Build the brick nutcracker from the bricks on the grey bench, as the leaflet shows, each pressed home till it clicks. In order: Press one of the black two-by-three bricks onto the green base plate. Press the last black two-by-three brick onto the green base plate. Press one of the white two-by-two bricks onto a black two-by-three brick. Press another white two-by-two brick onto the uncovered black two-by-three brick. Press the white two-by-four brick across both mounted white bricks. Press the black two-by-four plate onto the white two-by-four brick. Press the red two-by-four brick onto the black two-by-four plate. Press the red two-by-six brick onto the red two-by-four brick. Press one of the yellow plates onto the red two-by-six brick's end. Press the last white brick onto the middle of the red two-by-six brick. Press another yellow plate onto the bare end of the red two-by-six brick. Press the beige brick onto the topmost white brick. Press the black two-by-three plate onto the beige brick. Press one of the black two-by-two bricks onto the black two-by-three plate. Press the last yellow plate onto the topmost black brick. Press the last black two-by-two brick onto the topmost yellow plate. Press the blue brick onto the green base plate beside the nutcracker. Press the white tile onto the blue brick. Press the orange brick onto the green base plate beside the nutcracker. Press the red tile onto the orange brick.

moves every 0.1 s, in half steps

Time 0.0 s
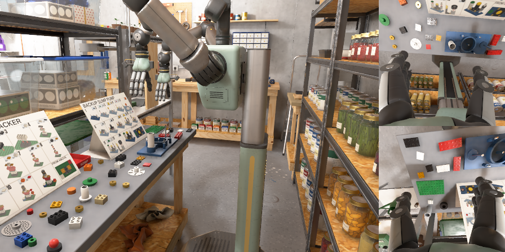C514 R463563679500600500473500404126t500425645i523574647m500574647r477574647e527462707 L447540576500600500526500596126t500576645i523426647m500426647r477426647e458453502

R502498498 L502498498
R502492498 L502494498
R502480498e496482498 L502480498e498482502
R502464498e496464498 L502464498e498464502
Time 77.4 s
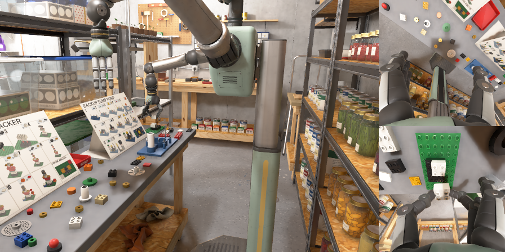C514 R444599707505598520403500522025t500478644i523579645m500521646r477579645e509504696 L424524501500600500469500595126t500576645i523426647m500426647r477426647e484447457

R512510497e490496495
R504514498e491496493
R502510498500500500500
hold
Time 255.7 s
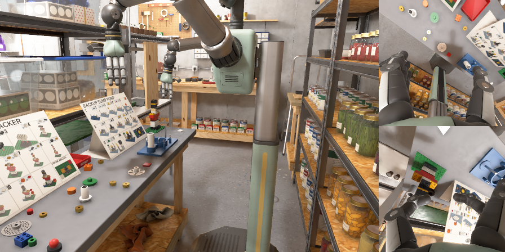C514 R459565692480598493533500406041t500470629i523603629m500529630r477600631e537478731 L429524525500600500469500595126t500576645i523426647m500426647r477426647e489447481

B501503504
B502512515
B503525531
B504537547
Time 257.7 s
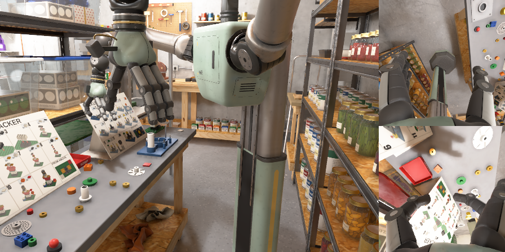C514 R400565536489598484583500444041t500470629i523603629m500529630r477600631e440478615 L476525383500600501418499557126t500576645i523426647m500426647r477426647e551447386

B516531546
B511521531
B506510516
B506506511
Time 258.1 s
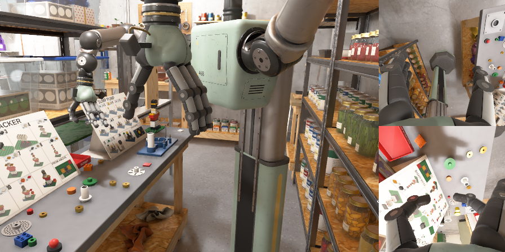C514 R399565510490598483588500453041t500470629i523603629m500529630r477600631e430478592 L490524366499600501413499549126t500576645i523426647m500426647r477426647e564447376

B513512521
B524522537
B534531551
B539538560
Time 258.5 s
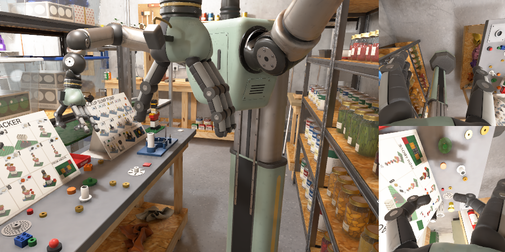C514 R395565485492598480593500462041t500470629i523603629m500529630r477600631e417478566 L501522352500600499408500539126t500576645i523426647m500426647r477426647e572447366

B541540564
B540538562
B534533554
B525525541
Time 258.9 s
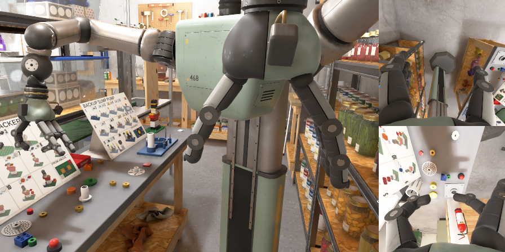C514 R395565431496598481598500480041t500470629i523603629m500529630r477600631e402478519 L524525319500600501402499522126t500576645i523426647m500426647r477426647e593447350

B515515526
hold
hold
hold
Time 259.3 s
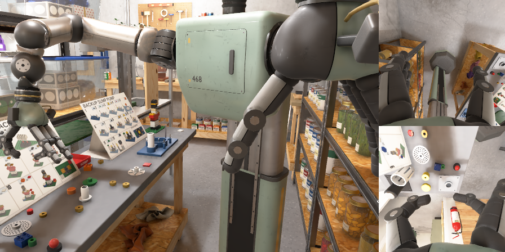C514 R398565421497598480599500485041t500470629i523603629m500529630r477600631e400478508 L531524315499600500401499517126t500576645i523426647m500426647r477426647e598447347

hold
hold
hold
hold
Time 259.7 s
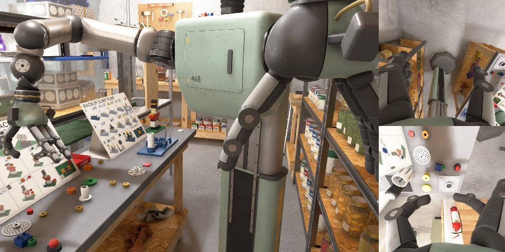C514 R397565421497598480599500485041t500470629i523603629m500529630r477600631e400478507 L531524315500600500401500517126t500576645i523426647m500426647r477426647e598447347

hold
hold
hold
R498512500498492500500
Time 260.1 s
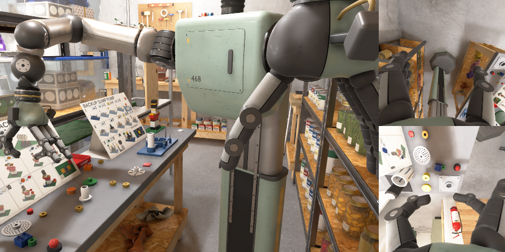C514 R397565421497598480599500485041t500470629i523603629m500529630r477600631e400478507 L531523315500600500401500517126t500576645i523426647m500426647r477426647e598447347

R498528496498484500500
R496540494498476498500
R494544494496468498500
R492552495494458498500
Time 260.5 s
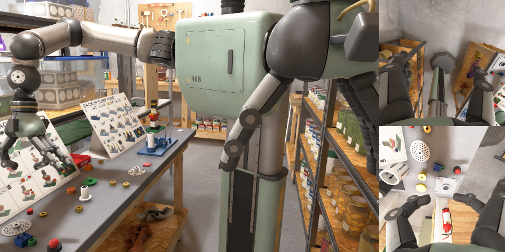C514 R396573419502598478600499503041t500470629i523603629m500529630r477600631e399482507 L531524315500600500401500517126t500576645i523426647m500426647r477426647e598447347

R492558495494450496500
R491560493492444497500
R491560491492440495500e494516466
R491562493494440494500
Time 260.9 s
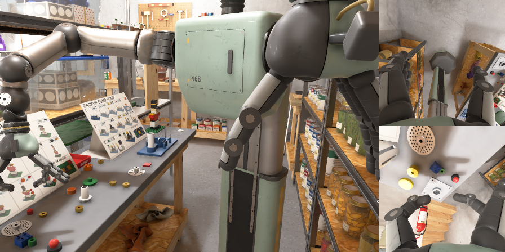C514 R394587417515596476590497544041t500470629i523603629m500529630r477600631e398487502 L531524315500600500401500517126t500576645i523426647m500426647r477426647e598447347

R491558491496442494500
R491556493496446494500
R491552493496450494500e500536438
R494550494498458496500
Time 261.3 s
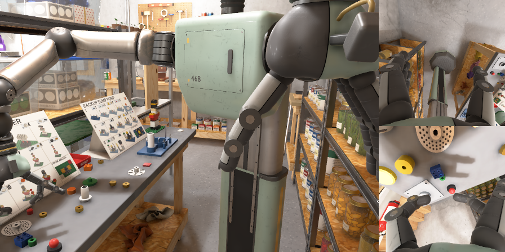C514 R393598416527594481568495573041t500470629i523603629m500529630r477600631e397492489 L531524315500600500401500517126t500576645i523426647m500426647r477426647e598447347

R496548494498464496500
R498540496498470498500
R500536498500478498500e509534457
R500526500
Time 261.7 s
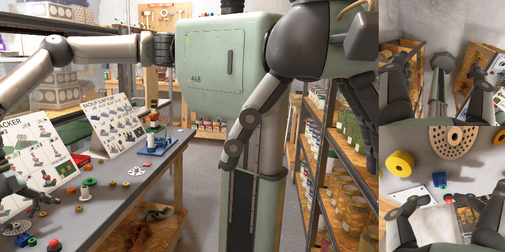C514 R392609414535593489545494589041t500470629i523603629m500529630r477600631e399499478 L531524315500600500402500517126t500576645i523426647m500426647r477426647e598447347

R500518502500498500500
R500508502
R502504502
R502500502
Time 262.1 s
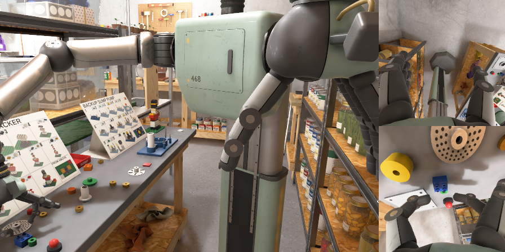C514 R392612414535593489544494590041t500470629i523603629m500529630r477600631e399501477 L531524315500600500401500517126t500576645i523426647m500426647r477426647e598447347

hold
hold
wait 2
R502504500
R500512500
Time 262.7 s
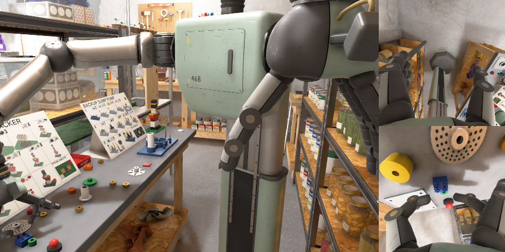C514 R392613414535593489544494590041t500470629i523603629m500529630r477600631e399501477 L531524315500600500401500517126t500576645i523426647m500426647r477426647e598447347

R500520500
R500524502t500502500m500498500r500502498
R502522502t500506500m500495500
R502516502t500509500m500492500
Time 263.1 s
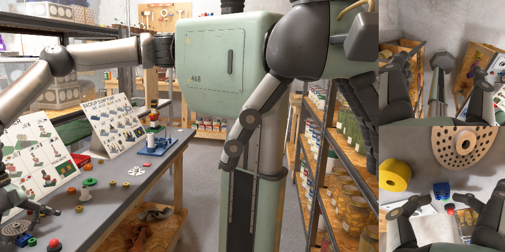C514 R392618414535593489544494590036t500472629i523603629m500526630r477600632e400504475 L531524315500600500401500517126t500576645i523426647m500426647r477426647e598447347

R502510502t500505500m500496500
R502504502t500501499i500499501m500497499r500502498
Rt500497500i500499500m500499500r500503497
Rt500501500m500496500
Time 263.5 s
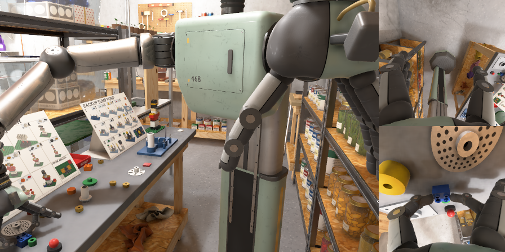C514 R392619414535593489544494590030t500475629i523601631m500522630r477599633e400506474 L531524315500600500401500517126t500576645i523426647m500426647r477426647e598447347

R500500502t500503500i500501499
Rt500505500m500496500
Rt500501499i500503497m500498499
Rt500502499i500500499m500495498r500502499
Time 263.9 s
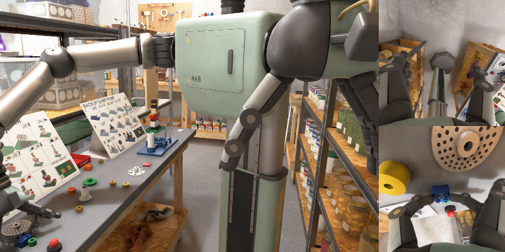C514 R392619414535593489544494590027t500476629i523600632m500521630r477599632e400506474 L531524315500600500401500517126t500576645i523426647m500426647r477426647e598447347

R502498502t500502498i500499501r500500499
R502486502t500503499i500499501m500494498r500499501
R502470502r500496503
R502454504498506500500t500504499i500499500r500494505
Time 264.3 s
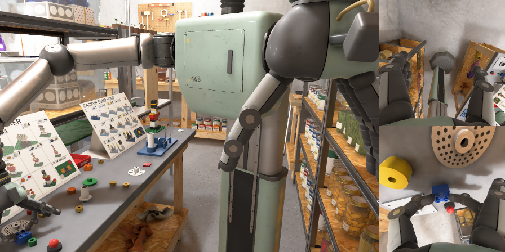C514 R392615414535593489544494589026t500476629i523598634m500520630r477597634e400504475 L531524315500600500401500517126t500576645i523426647m500426647r477426647e598447347

R501444512498516500500t500505498i500498501m500493497r500496503
R500438526498532500500i500498502m500492497r500496503
R499440536498546502500t500506498i500493505m500491496r500496502
R499442546498556502500t500505498m500492497r500494504
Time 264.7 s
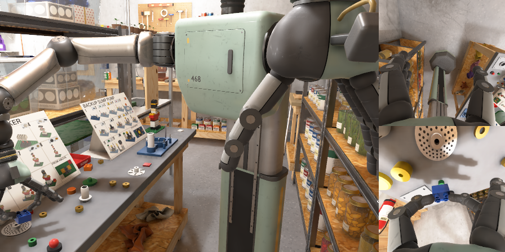C514 R391602419528593479568496573026t500477629i523593637m500520631r477591638e397498493 L531524315500600500401500517126t500576645i523426647m500426647r477426647e598447347

R499444546498558500500t500504498i500493504m500494497r500494504
R499446544498560500500i500494504m500493497r500493504
R501448542498560502500t500505498i500493504m500492496
R501452540498556502500t500506498i500493504m500490496r500495503
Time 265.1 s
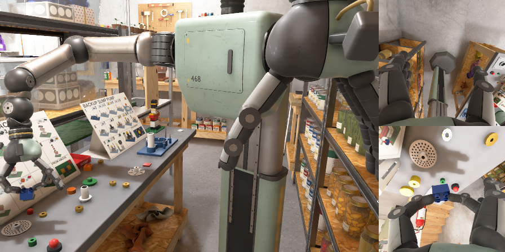C514 R390591429514593467593498536025t500477629i523585642m500520631r477584642e400496517 L531524315500600500401500517126t500576645i523426647m500426647r477426647e598447347

R501454538498552502500t500507497i500496502m500489495r500495502
R501458536498546502500i500497502m500488494r500495502
R500462532500538502500t500508496i500497501m500487493
R500468528500530500500r500498501
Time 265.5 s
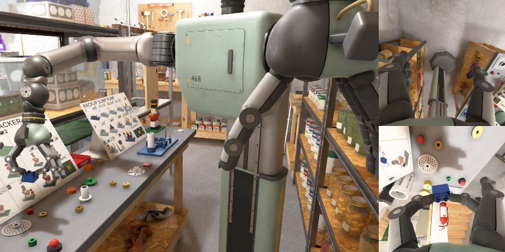C514 R389582436501593464600500504025t500477629i523580644m500520631r477579644e405495531 L531524315500600500401500517126t500576645i523426647m500426647r477426647e598447347

R502472524500524500500t500507497i500499500m500488494
R501476518500516500500t500504498i500498501m500492496r500498501
R501482514500510500500i500499500m500493497r500499500
R501492510500506500500r500501500
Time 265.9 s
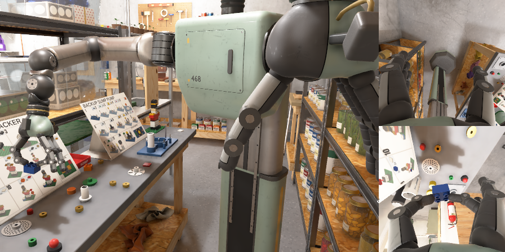C514 R389578440497593464600500492025t500477629i523578645m500520631r477577645e408495536 L531524315500600500401500517126t500576645i523426647m500426647r477426647e598447347

Ri500501499r500502499
R502498500r500502499
hold
hold
hold
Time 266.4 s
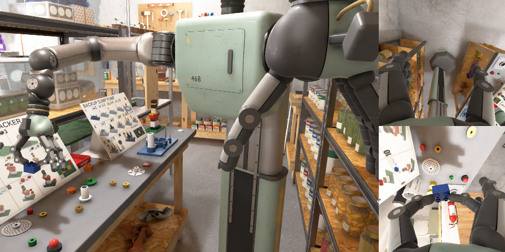C514 R389578440497593464600500491025t500477629i523579644m500520631r477579644e408495537 L531524315500600500401500517126t500576645i523426647m500426647r477426647e598447347

R502498500
hold
R502498500
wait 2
B499499498
B497496491
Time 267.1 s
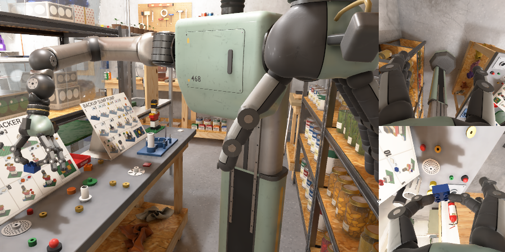C514 R389577441497593464600500491025t500477629i523579644m500520631r477579644e408495537 L530524315500600500402500518126t500576645i523426647m500426647r477426647e597447347

B493492481
B489488470
B486485461
B483481452
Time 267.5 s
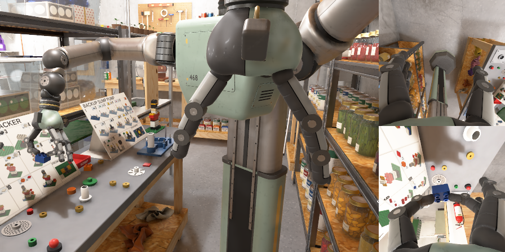C514 R387577464493593464598500481025t500477629i523579644m500520631r477579644e414495554 L514524325500600501404499528126t500576645i523426647m500426647r477426647e587447349

B480478445
B477475438
B474473431
B473472426
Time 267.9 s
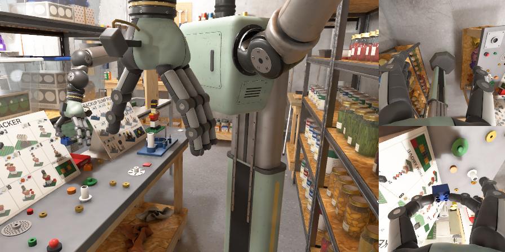C514 R388578509486593466592500462025t500477629i523579644m500520631r477579644e432495591 L486524348500600501411500546126t500576645i523426647m500426647r477426647e563447357

B472471424
B471470423
B470469421
B471470422
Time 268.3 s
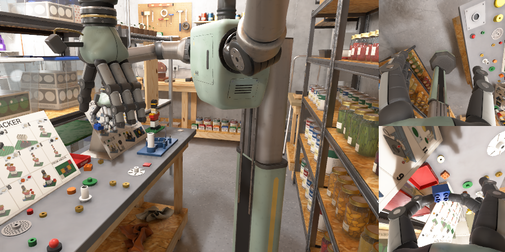C514 R403578563479593470581500441025t500477629i523579644m500520631r477579644e465495631 L459524383500600500425500566126t500576645i523426647m500426647r477426647e536447373

B472471424
B473473428
R502496496502500500500 B475474432
Rt500503499i500501500m500493496r500501500 B478476438
